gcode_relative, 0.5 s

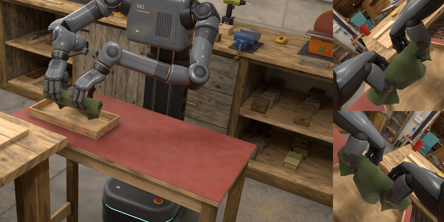R 589 -166 113, 1 9 -100, 98 19 2, 34, tips 19 17 124, 26 71 125, 6 65 127, -14 62 121. L 593 -66 111, 0 -9 -100, -94 33 -3, 33, tips 20 -17 123, 26 -70 125, 6 -63 127, -14 -59 121. Base. Camera 1792 704 803, -84 -30 -44, -38 92 10

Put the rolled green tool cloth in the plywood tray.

T1 G91 G1 X9.2 Y-24.5 Z-25.2 A0.0 B0.0 C0.0 S18.3
T2 G91 G1 X8.6 Y-24.6 Z-24.9 A-0.3 B0.4 C0.2 S18.5
